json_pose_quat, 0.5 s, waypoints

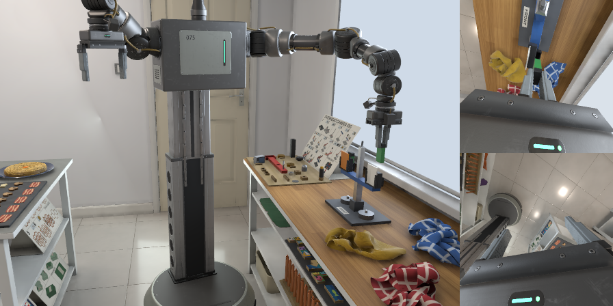R 460 -420 558, 0 0 -100, 48 -88 0, 110. L 600 489 307, 2 -1 -100, 23 97 0, 13. Base. Camera 1603 -534 629, -89 38 -26, 40 92 0
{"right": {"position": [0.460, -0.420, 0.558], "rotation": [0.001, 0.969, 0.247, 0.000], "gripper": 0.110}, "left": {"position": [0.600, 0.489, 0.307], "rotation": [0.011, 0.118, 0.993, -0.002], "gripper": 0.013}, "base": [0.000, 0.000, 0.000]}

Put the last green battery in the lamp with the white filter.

{"left": {"position": [0.599, 0.492, 0.272], "rotation": [0.008, 0.118, 0.993, -0.001], "gripper": 0.000}}
